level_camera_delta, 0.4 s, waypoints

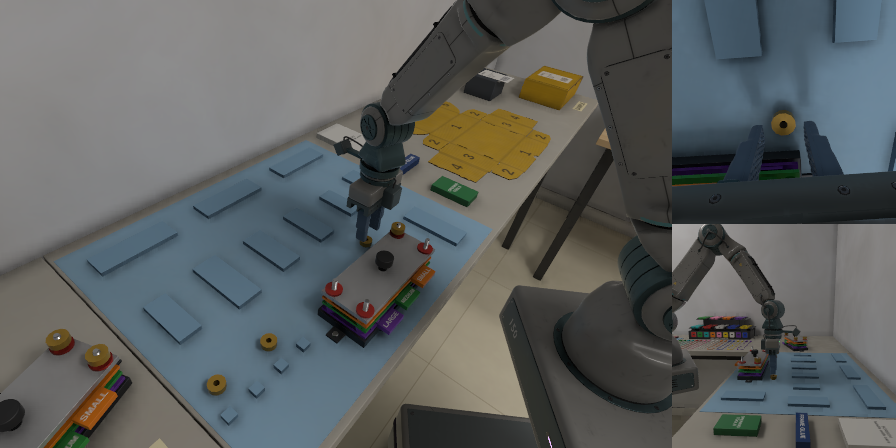R 107 500 600, 0 100 0, 61 0 79, 37. Base. Camera 543, 5 63 77, 100 -9 0

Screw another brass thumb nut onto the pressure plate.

R500527500500499500500 B500500500
